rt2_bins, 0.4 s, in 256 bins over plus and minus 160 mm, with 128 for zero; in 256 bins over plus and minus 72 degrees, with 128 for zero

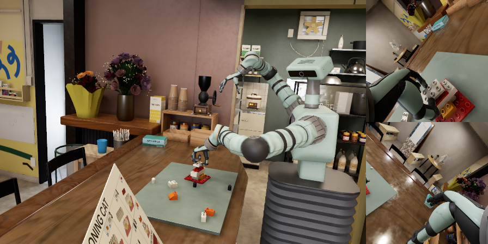R 420 -104 420, 0 0 -100, 100 0 0, 81, tips 13 -10 103, 18 89 104, 3 90 105. L 494 194 83, 4 -1 -100, -97 22 -4, 17, tips 14 -18 91, 15 -58 92, 5 -38 53. Base. Camera 216 1400 526, 29 -94 -19, -95 -30 6

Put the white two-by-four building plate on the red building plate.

0 128 129 128 128 128 128 0 128 128 128 128 128 128 128 128 128 128 128 124 128 128 128 251 128 128 128 128 128 128 128 128 128 128 128 128
